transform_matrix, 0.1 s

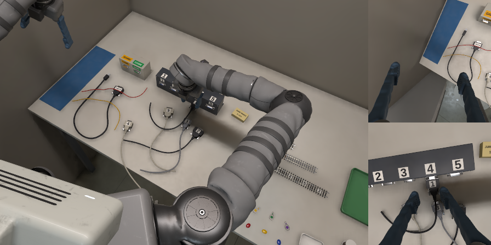R 557 -355 90, 20 -16 -97, -65 -76 -1, 45. L 703 89 371, 25 28 -93, -41 -84 -36, 124. Camera -54 -178 977, 50 -12 -86, -20 -98 2
right matrix: 0.731 -0.653 0.197 0.557 -0.634 -0.757 -0.160 -0.355 0.254 -0.008 -0.967 0.090; gripper: 0.045
left matrix: 0.875 -0.414 0.251 0.703 -0.475 -0.835 0.277 0.089 0.095 -0.362 -0.927 0.371; gripper: 0.124

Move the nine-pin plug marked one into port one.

right matrix: 0.720 -0.665 0.196 0.558 -0.644 -0.747 -0.168 -0.369 0.259 -0.005 -0.966 0.086
left matrix: 0.875 -0.414 0.251 0.703 -0.474 -0.835 0.278 0.090 0.094 -0.362 -0.927 0.371
